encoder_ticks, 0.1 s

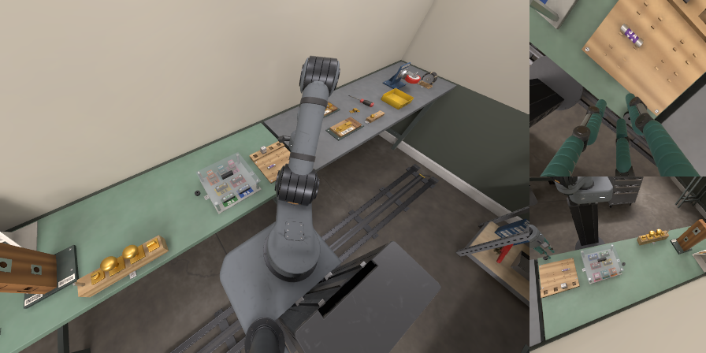R joints 40 7 41 120 2 25 34, 401 -325 85, 1 6 -100, 99 -11 1, 38. Torso joints 826. Base. Camera -1 129 840, 47 -32 -82, -56 -83 0
2508,2133,2517,3410,2069,2330,2438,38,826,0,0,2048

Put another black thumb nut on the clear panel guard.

2528,2157,2558,3377,2012,2297,2472,38,826,0,0,2048
